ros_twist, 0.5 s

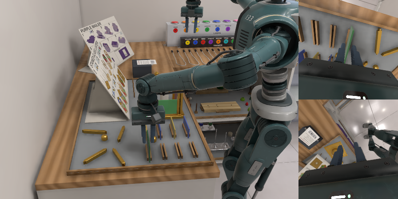R 382 -326 285, 0 0 -100, -100 1 0, 32. L 424 416 77, 0 0 -100, 94 34 0, 18. Base. Camera 206 1215 665, 23 -86 -46, -97 -25 -1

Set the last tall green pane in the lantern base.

right_twist: {linear: {x: 0.000, y: 0.000, z: 0.000}, angular: {x: 0.00, y: 0.00, z: 0.00}}
right_gripper: {position: 0.032}
left_twist: {linear: {x: -0.001, y: 0.001, z: 0.009}, angular: {x: 0.00, y: 0.00, z: 0.00}}
left_gripper: {position: 0.000}
cmd_vel: {linear: {x: 0.000, y: 0.000}, angular: {z: 0.000}}
